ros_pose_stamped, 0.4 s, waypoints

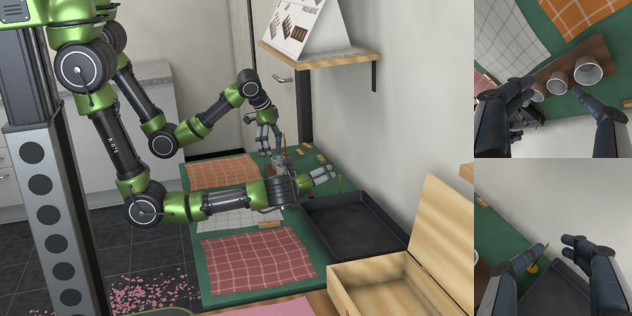R 672 -157 103, 90 44 -1, 35 -71 61, 26, tips 0 -22 145, 12 21 147, -12 21 147. L 565 72 112, 3 -33 -95, 66 72 -22, 58, tips 0 38 146, 12 -36 146, -12 -37 147. Base. Camera 260 -1405 695, 12 92 -37, 98 -16 -10
right_pose: {position: {x: 0.6717, y: -0.1569, z: 0.1030}, orientation: {x: 0.604, y: 0.376, z: 0.699, w: 0.072}}
right_gripper: {position: 0.0256}
right_thumb: {thumb_x: 0.0000, thumb_y: -0.0219, thumb_z: 0.1455}
right_index: {index_x: 0.0115, index_y: 0.0208, index_z: 0.1468}
right_middle: {middle_x: -0.0115, middle_y: 0.0209, middle_z: 0.1468}
left_pose: {position: {x: 0.5649, y: 0.0724, z: 0.1118}, orientation: {x: 0.344, y: 0.924, z: -0.149, w: 0.073}}
left_gripper: {position: 0.0577}
left_thumb: {thumb_x: 0.0000, thumb_y: 0.0382, thumb_z: 0.1457}
left_index: {index_x: 0.0115, index_y: -0.0365, index_z: 0.1464}
left_middle: {middle_x: -0.0115, middle_y: -0.0368, middle_z: 0.1467}
base: {forward: 0.0000, left: 0.0000, turn_left: 0.000}

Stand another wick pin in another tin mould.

right_pose: {position: {x: 0.6718, y: -0.1570, z: 0.1029}, orientation: {x: 0.604, y: 0.376, z: 0.699, w: 0.072}}
right_gripper: {position: 0.0260}
right_thumb: {thumb_x: 0.0000, thumb_y: -0.0221, thumb_z: 0.1455}
right_index: {index_x: 0.0115, index_y: 0.0210, index_z: 0.1470}
right_middle: {middle_x: -0.0115, middle_y: 0.0212, middle_z: 0.1469}
left_pose: {position: {x: 0.5385, y: 0.1097, z: 0.1199}, orientation: {x: 0.159, y: 0.928, z: -0.308, w: 0.138}}
left_gripper: {position: 0.0583}
left_thumb: {thumb_x: 0.0000, thumb_y: 0.0385, thumb_z: 0.1457}
left_index: {index_x: 0.0115, index_y: -0.0368, index_z: 0.1464}
left_middle: {middle_x: -0.0115, middle_y: -0.0371, middle_z: 0.1467}
base: {forward: -0.0001, left: -0.0001, turn_left: 0.000}
